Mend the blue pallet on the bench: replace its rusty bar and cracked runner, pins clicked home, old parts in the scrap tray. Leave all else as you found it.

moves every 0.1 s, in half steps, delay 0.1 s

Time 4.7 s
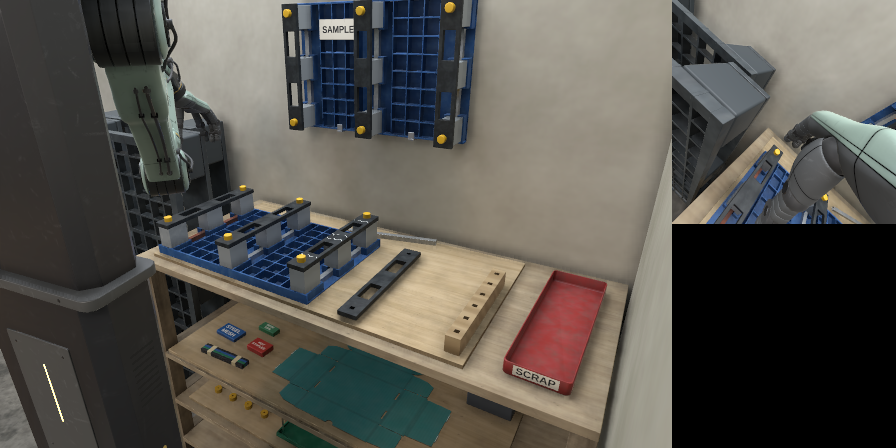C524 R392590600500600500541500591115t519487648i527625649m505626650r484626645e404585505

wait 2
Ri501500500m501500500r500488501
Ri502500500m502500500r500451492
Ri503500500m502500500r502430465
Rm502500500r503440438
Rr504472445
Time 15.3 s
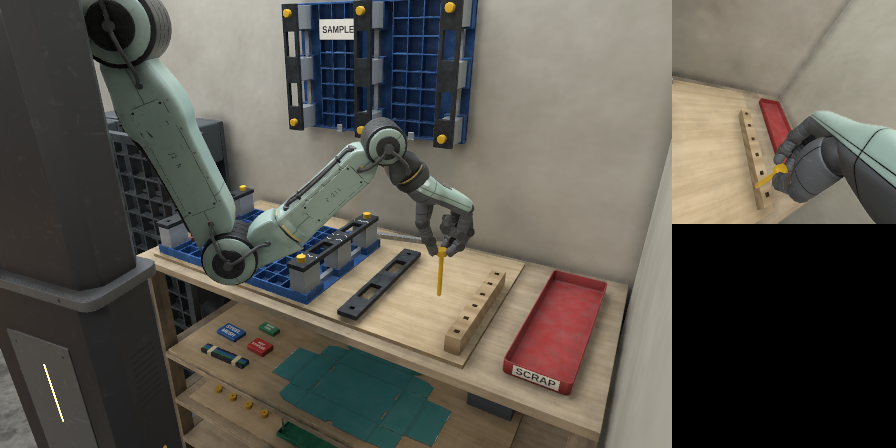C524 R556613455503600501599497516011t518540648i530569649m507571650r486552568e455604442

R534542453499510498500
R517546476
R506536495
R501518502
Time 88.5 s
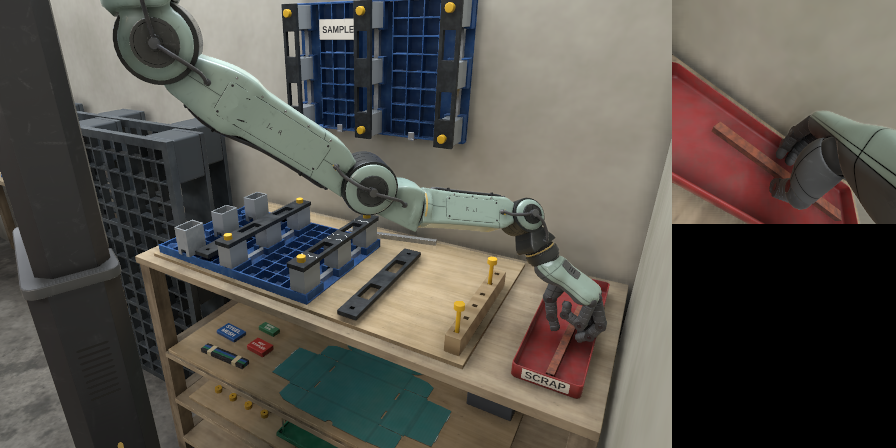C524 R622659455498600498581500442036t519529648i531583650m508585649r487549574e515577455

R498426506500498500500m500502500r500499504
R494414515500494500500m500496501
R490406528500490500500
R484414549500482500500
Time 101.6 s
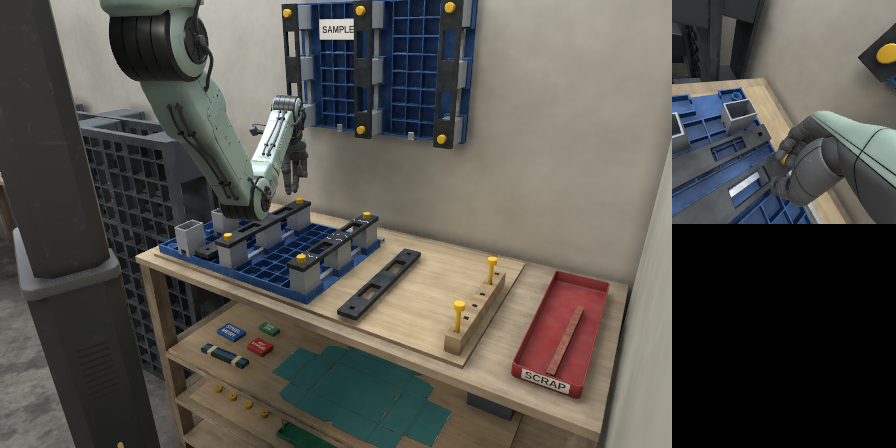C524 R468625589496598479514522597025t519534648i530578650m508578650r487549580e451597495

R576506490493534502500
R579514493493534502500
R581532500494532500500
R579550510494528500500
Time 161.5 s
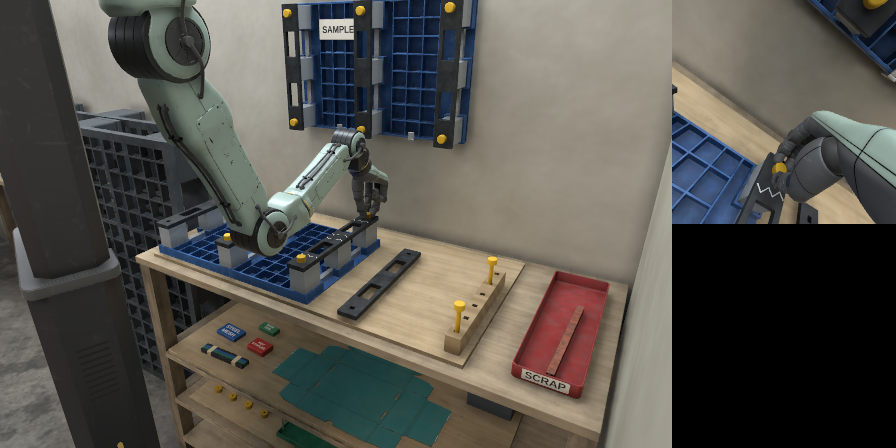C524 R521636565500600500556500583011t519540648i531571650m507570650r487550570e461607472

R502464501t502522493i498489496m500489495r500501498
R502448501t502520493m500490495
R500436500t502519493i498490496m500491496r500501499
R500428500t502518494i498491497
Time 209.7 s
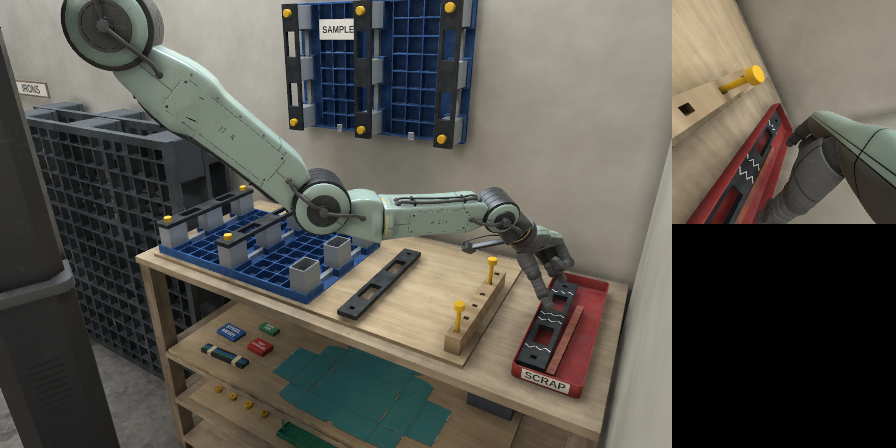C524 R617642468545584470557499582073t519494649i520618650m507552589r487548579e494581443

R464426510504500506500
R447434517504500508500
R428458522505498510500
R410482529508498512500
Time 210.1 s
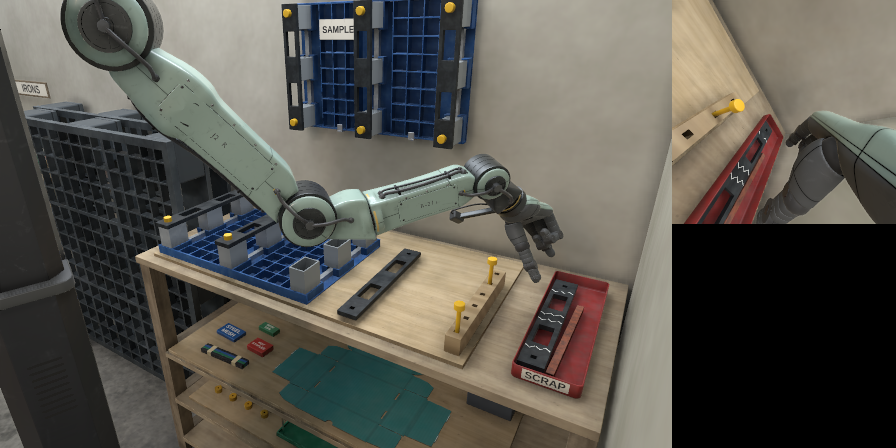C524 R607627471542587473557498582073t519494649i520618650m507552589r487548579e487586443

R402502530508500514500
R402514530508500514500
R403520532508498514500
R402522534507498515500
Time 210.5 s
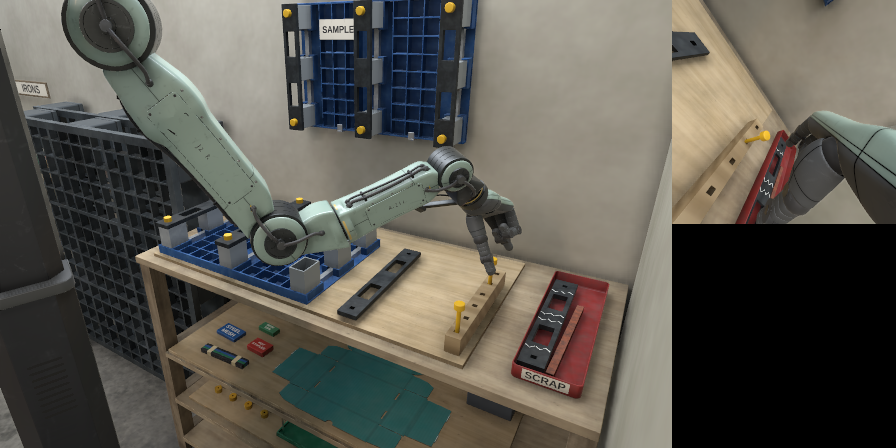C524 R586628478534592479556498582073t519494649i520618650m507552589r487548579e474596442

R403522537509498516500
R406524542509498516500
R409524545509498516500
R411524550511498517500
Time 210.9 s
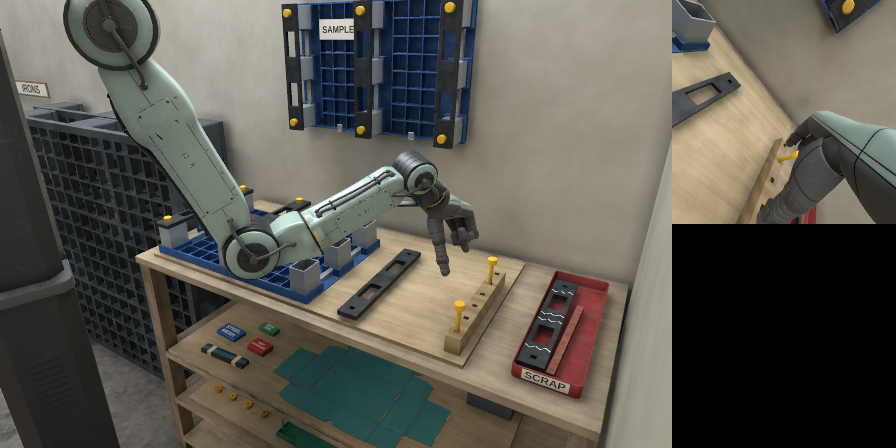C524 R564633486525596485555499583073t519494649i520618650m507552589r487548579e461602442

R413526555510498519500
R417528557510498519500
R420528560510498519500
R424528561510498519500
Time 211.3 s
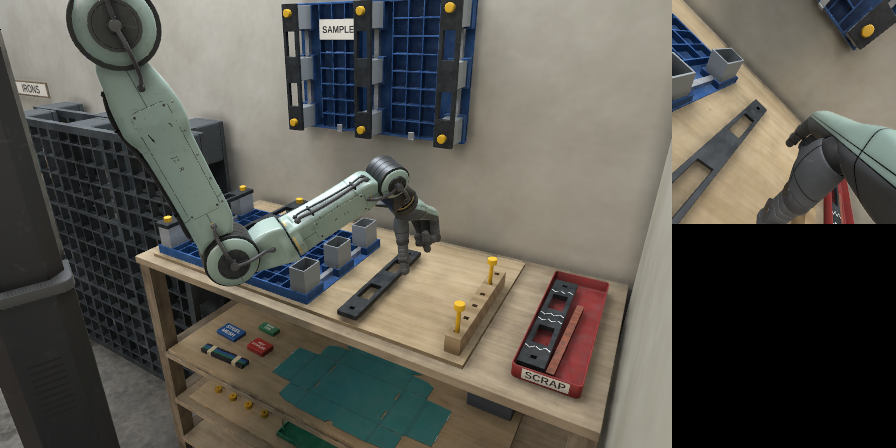C524 R545638499512599493554500584073t519494649i520618650m507552589r487548579e451605442

R432536556511498517500
R444550548510498512500
R463556531505498508500
R482550515502500505500
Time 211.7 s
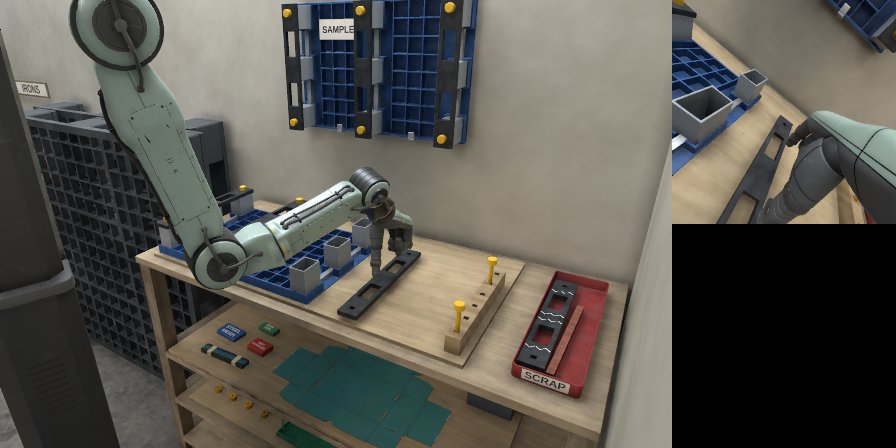C524 R530649511501600499553500585073t519494649i520618650m507552589r487548579e444607442

R494532504
R500514500
hold
hold
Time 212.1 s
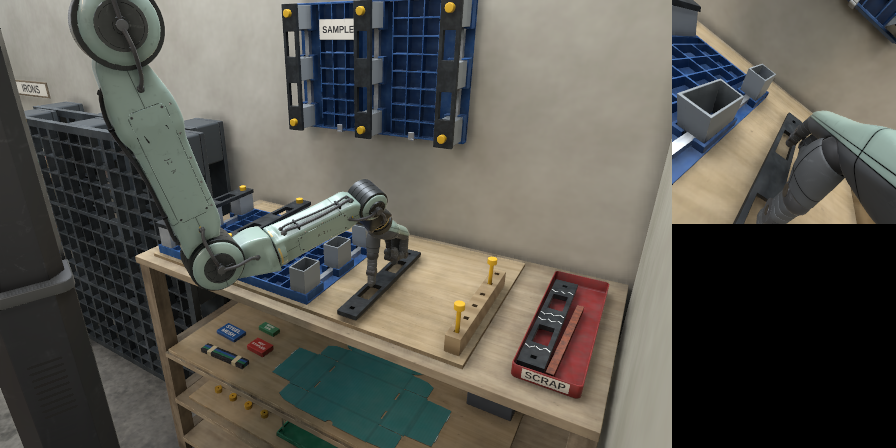C524 R529654512500600500553500585073t519494649i520618650m507552589r487548579e443607441

R501516498
R501530498t500504500i500497500
R500532500t500507500i500493500
R500524500t500510500i500491500
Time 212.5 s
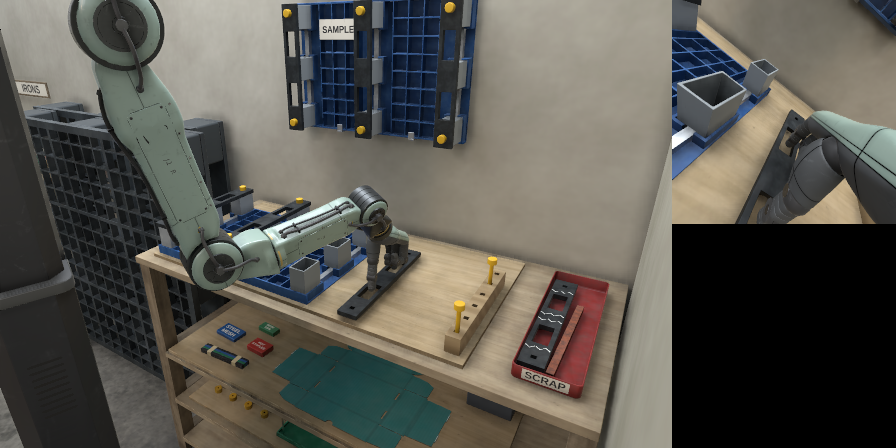C524 R529659512500600500553500584067t520497649i520614650m507552589r487548579e443607441

R500514500t500510500i500490500
Rt500511500i500490500
Rt500511500i500490500
Rt500502500i500499500
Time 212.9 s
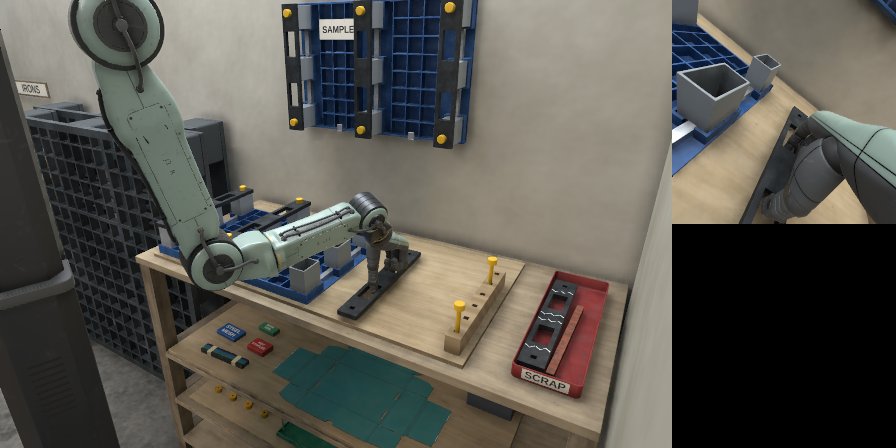C524 R529661512500600500553500585050t520509649i520603650m507552589r487548579e443607441

Rt501513500i501488500m500500498r500500498
Rt501527497i502473497m501500496r500500496
R500492500t502537494i503463494
R499480502m500500496r500500496
R496456505t503539492i505461492m500500496r500500497
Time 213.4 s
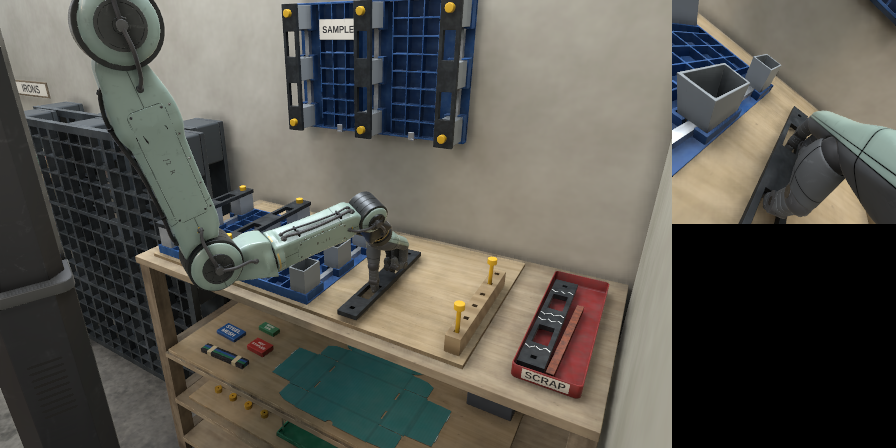C524 R529660512500600500553500584045t519512649i519600650m508552585r487549576e443607441

R488436508m500500496r500500497
R472424519t502538492m500500496r500501497
R453426534t502536493i504463492m500500496r500501497
R438436545t502534494i503465493r500501497
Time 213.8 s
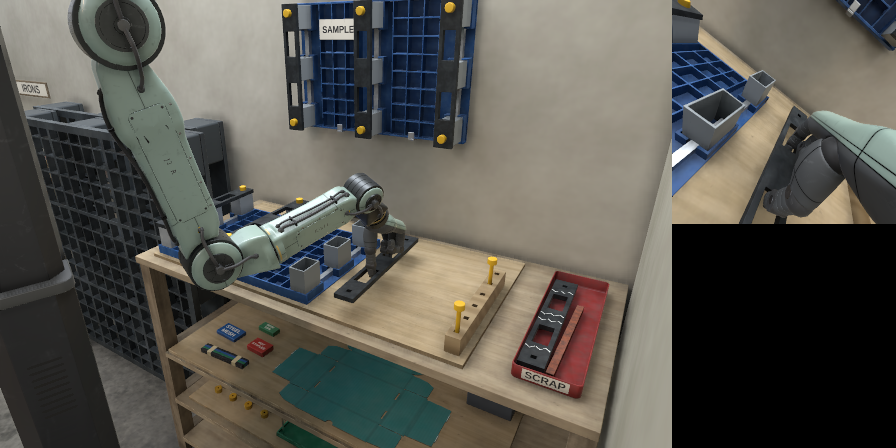C524 R526648514500600500554500584045t520513649i520601651m508552581r487549572e442607442

R430446551500502500500t502531495i502468495m500501497r500501497
R430450551t502528496i502472496
R431454549t502525497i502475497m500501498r500501498
R439466544t501523497i502477497r500502499
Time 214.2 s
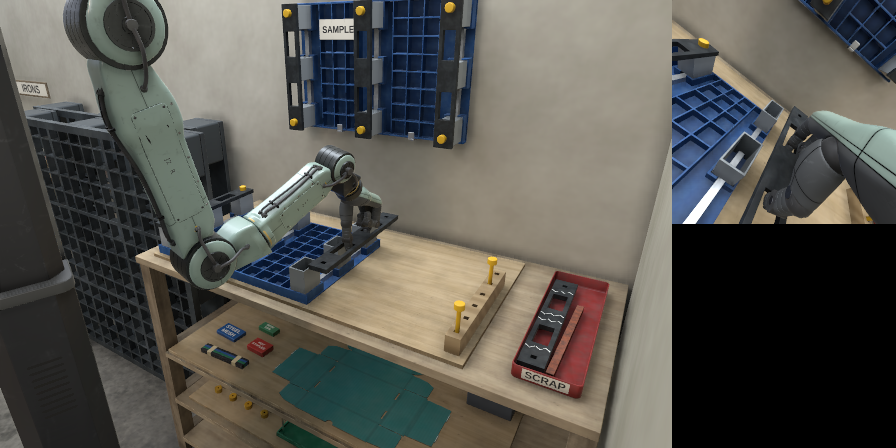C524 R511636525501600500554500584046t519512649i519600650m508553577r487550569e438608443

R451484535501500503500t501522498i502479498
R470508523
R485526512t501523498i502477498
R495520502t501526497i502475497
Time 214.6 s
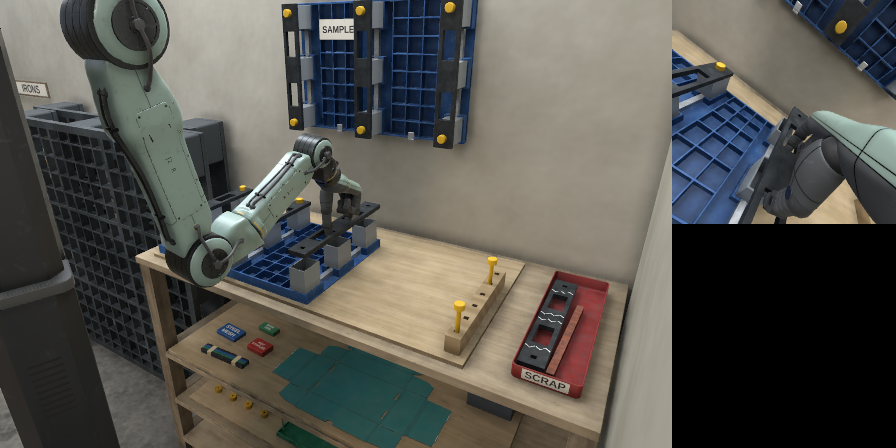C524 R500633533500600500555500584046t520511649i520600650m508554576r487552567e436608444

R500506500t501527496i502474496
Rt502528496i503473496
hold
Rt501527497i503474497
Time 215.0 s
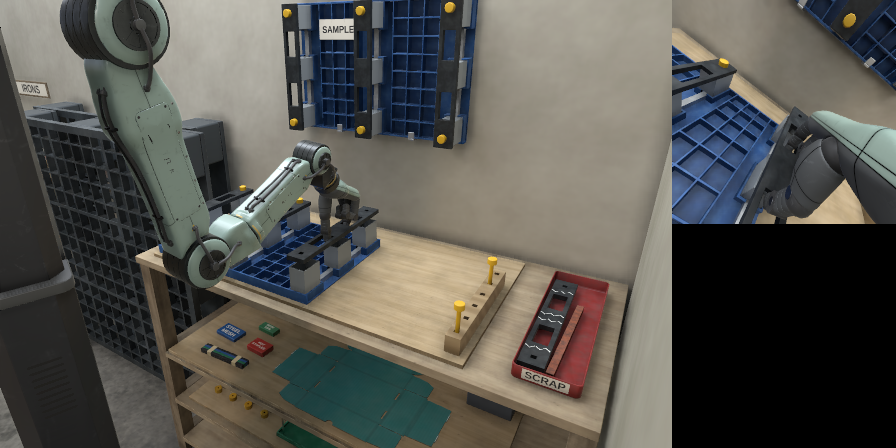C524 R500636533500600500555500584046t519512649i519600650m508554576r487552567e435608444

hold
Rt502531495i503470495
R499502497t503538493i504463493
R499508497498502499500t503539492i504462492
R500514500
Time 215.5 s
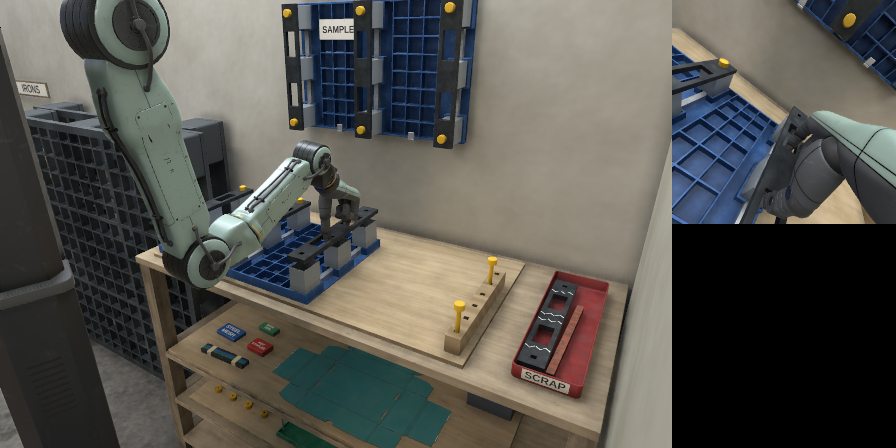C524 R500636533500600500555500584046t519512649i520600650m508554576r487552567e435608443

R500518500
R498522499
R497524497
R497524497497500501500
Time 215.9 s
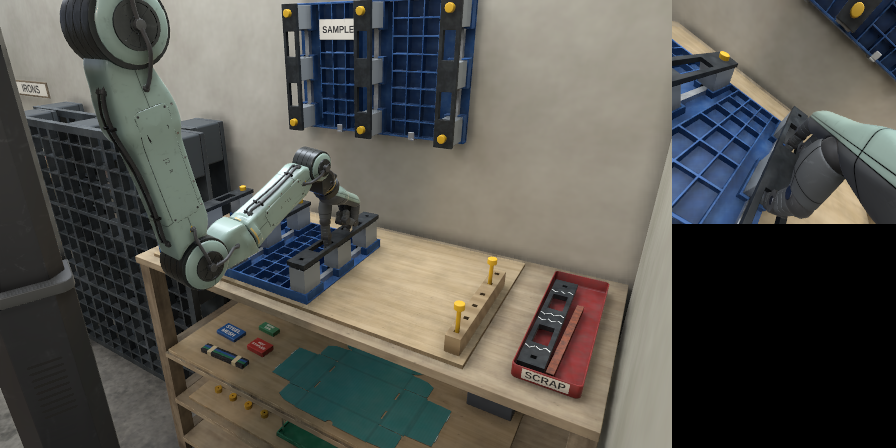C524 R500641533500600499555500583046t519512649i519600650m508554576r487552568e434608442

R497524497
R497524497t503537493i505463493
Rt503537494i504465494
R499518497t503536494
R499514497499498502500
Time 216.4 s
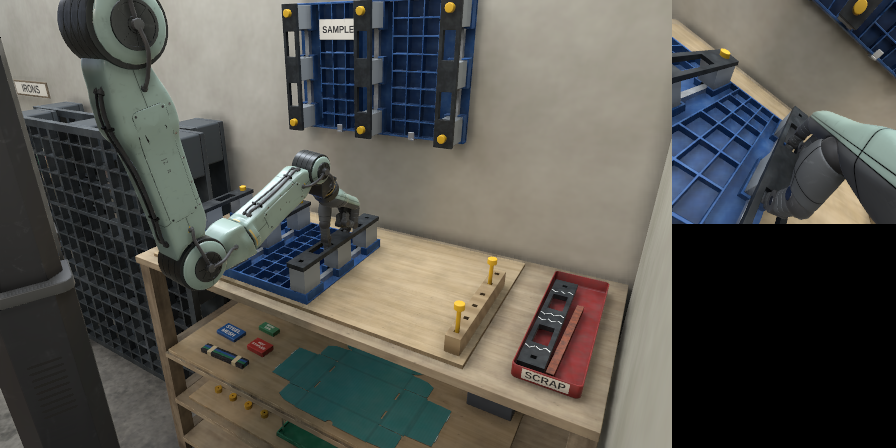C524 R500641533500600499555500583046t519512648i519600650m508554576r487552568e434608443

R498512499
Rt502535494i504467494
hold
hold
R500506500t501518499i502483499
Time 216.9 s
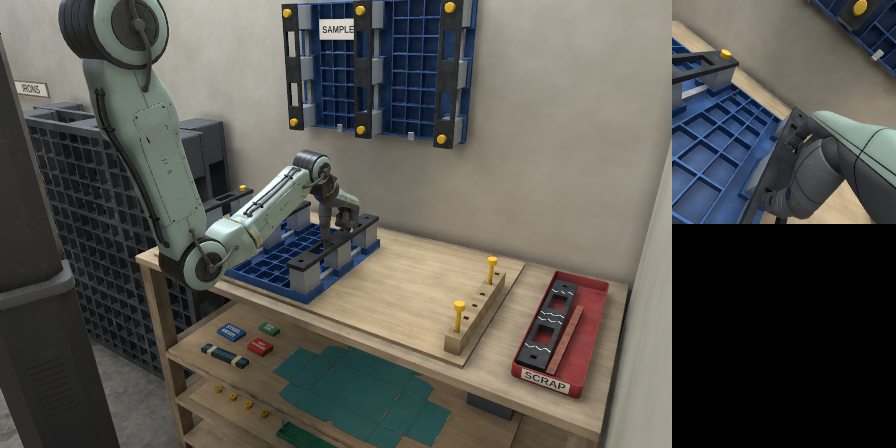C524 R500641533500600500555500584046t519512648i519600650m508554576r487552568e434608442

R500500500t500499500i500499500
Ri500501500
hold
Rt500501500i500501500
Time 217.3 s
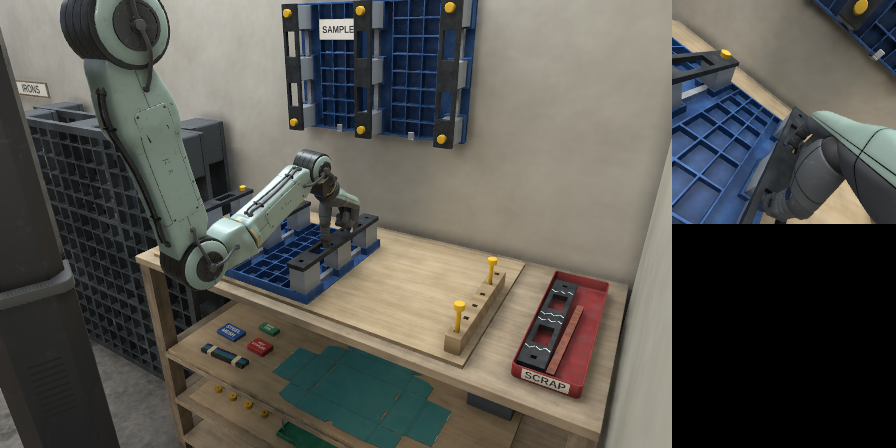C524 R500641533500600499555501584049t519509648i519601650m508554576r487552568e434608443

Rt500499500
R500498500t500495500i500504500m500500501r500500501
R502496501t500492500i500508500m500499506r500498505
R500492500t500494500i500509500m500500507r500499506
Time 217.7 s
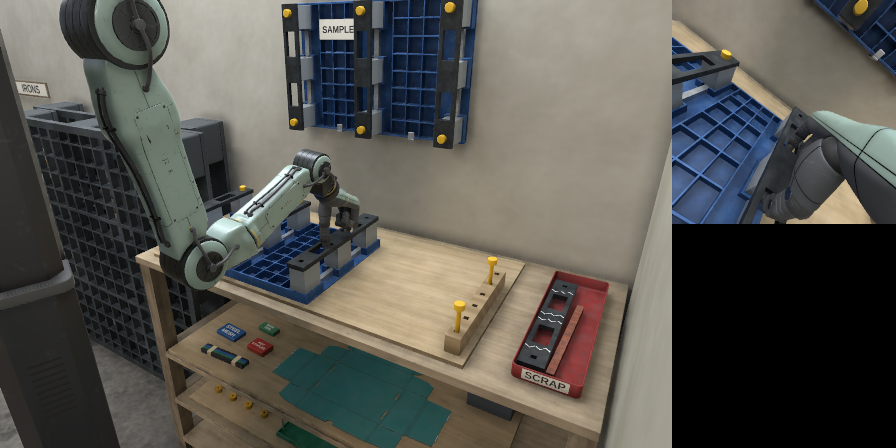C524 R500641533500600499555501584053t519507648i519605650m508554576r487552568e434608443

R500486500t500498500i500504500m500500507r500499506
R500474500i501499500m500500507r500499506
R503462499m500499506r500498505
R512444496500504500500r500498504
